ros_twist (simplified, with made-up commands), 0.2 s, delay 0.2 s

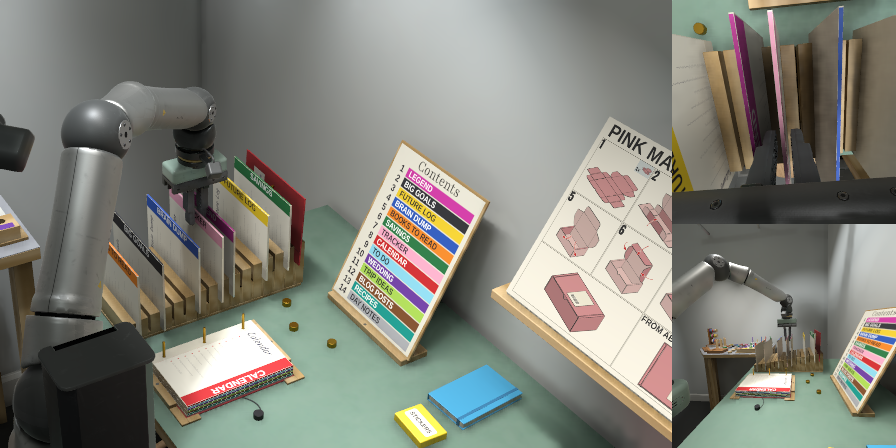R 465 -435 171, 0 0 -100, -1 100 0, 13. Camera -1069 356 1282, 68 -49 -54, -56 -83 6

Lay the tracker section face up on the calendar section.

twist: {linear: {x: 0.000, y: 0.000, z: 0.020}, angular: {x: 0.00, y: 0.00, z: 0.00}}
gripper: {position: 0.000}
